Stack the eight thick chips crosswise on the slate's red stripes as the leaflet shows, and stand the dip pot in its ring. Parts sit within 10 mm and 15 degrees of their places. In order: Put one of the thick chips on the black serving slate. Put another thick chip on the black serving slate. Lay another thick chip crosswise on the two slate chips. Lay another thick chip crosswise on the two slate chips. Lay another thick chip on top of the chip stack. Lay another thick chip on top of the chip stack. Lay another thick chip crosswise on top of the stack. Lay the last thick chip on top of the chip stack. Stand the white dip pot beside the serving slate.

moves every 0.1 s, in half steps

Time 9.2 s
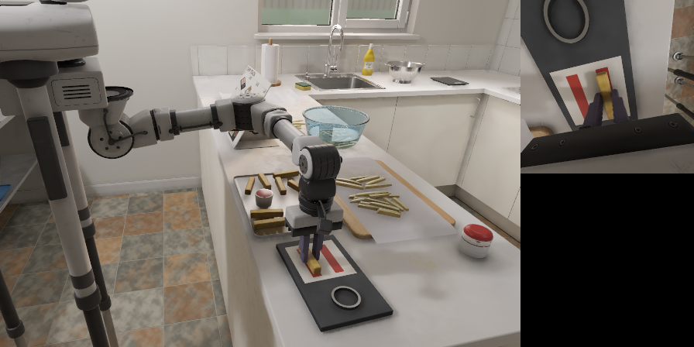C527 R533627407500600500404500471017e497570491

R500502500
hold
hold
hold
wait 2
R498480505
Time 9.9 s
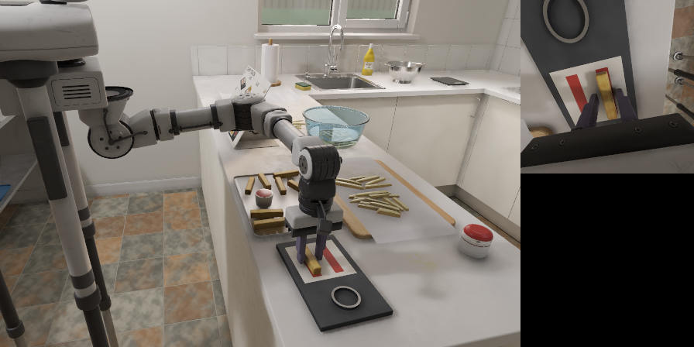C527 R533627408500600500404500471032e497570491

R495460515500502500500
R484446538500506500500
R474448563500510500500
R466454585500512500500
R461468596500514500500
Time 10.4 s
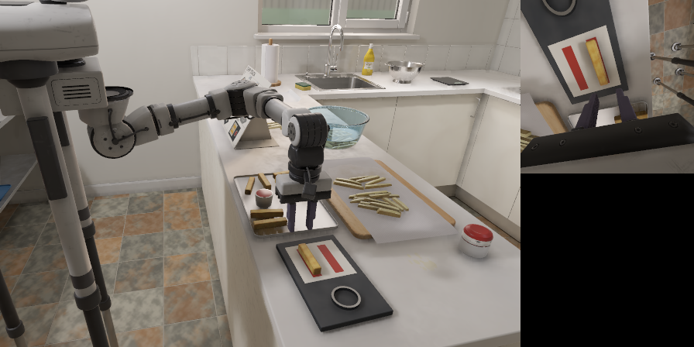C527 R527614422501600499402500479032e492564503

R459480603501514502500
R460486605501514502500
R458492605501514502500
R455498604501514502500e435514588
R457504603501514502500e431520583
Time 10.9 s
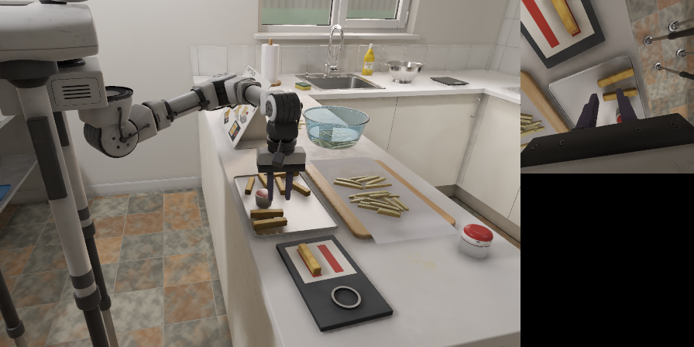C527 R516612449500600499400500491032e477564528

R458508605501512502500e423520580
R458510605500514500500e415522576
R457512603500514500500
R459516603501514502500
R459520603503514501500
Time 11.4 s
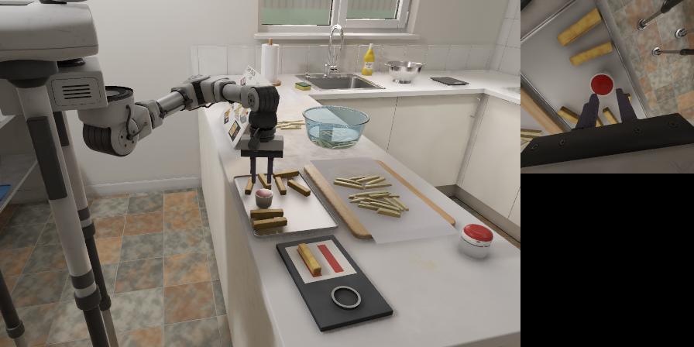C527 R505615476500600499400500504032e455570548

R461524596503514501500
R464528586500512500500
R473530565500510500500
R484528542501510502500
R492518518
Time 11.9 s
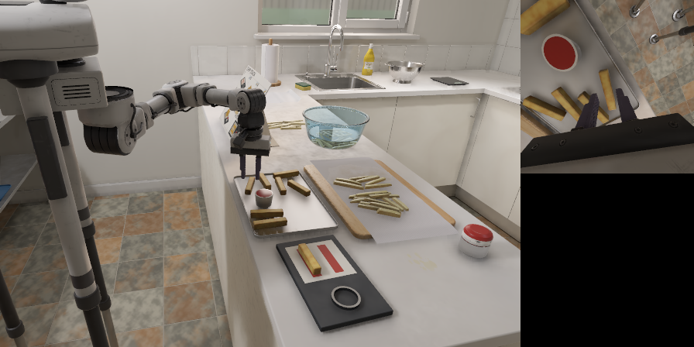C527 R498622494500600499401500514032e435577557

hold
hold
hold
R503518501502500499497
R503536503e499524503
R503536501
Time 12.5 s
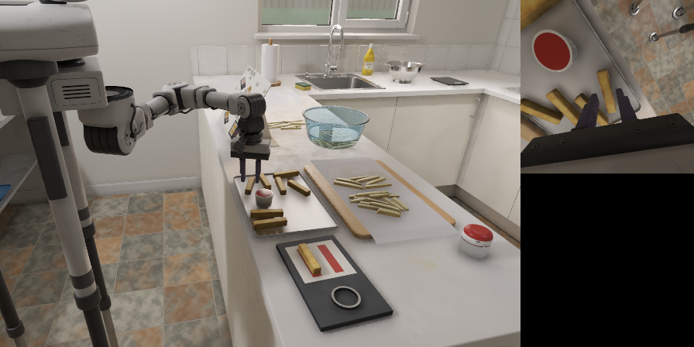C527 R499626494500600500401500514030e434579557

R500524500500500500497
R500510500
R500504500499500498497
hold
R500500500500500500497
